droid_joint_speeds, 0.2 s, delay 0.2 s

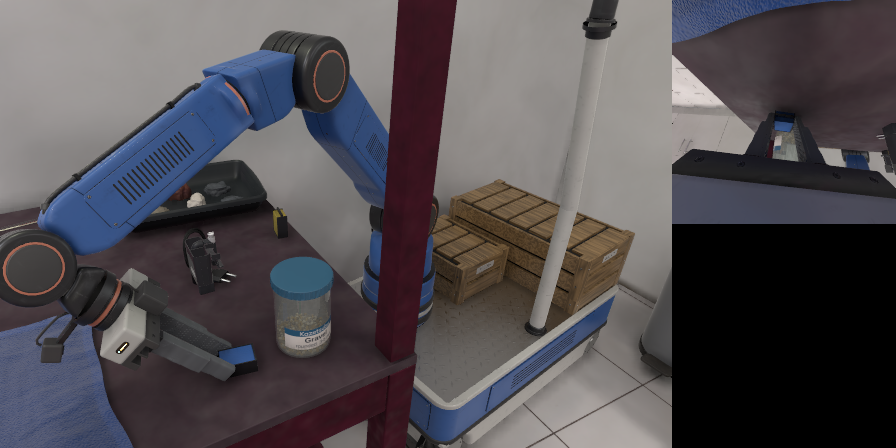R joints -15 38 74 25 106 -147, 917 220 21, -66 24 -71, -34 -94 -1, 35. Camera 1099 723 528, -53 -69 -49, -80 60 1

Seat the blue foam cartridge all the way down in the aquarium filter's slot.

[-0.01, -0.34, 0.00, -0.17, -0.13, 0.00, 0.75]
